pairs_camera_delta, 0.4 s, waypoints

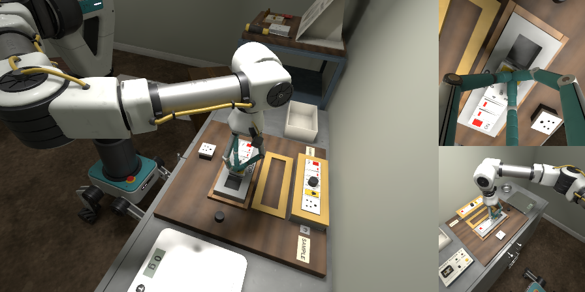R 52 59 640, -6 72 69, -94 -27 20, 0, tips 0 -6 198, 5 3 197, -5 3 198. Camera 560, 6 -72 -69

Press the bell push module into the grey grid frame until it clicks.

position x=-2 y=+12 z=+10 rotation rx=+0.0 ry=-0.4 rz=+0.4 thumb thumb_x=+0 thumb_y=+2 thumb_z=+0 index index_x=-4 index_y=-3 index_z=-1 middle middle_x=+4 middle_y=-3 middle_z=-2
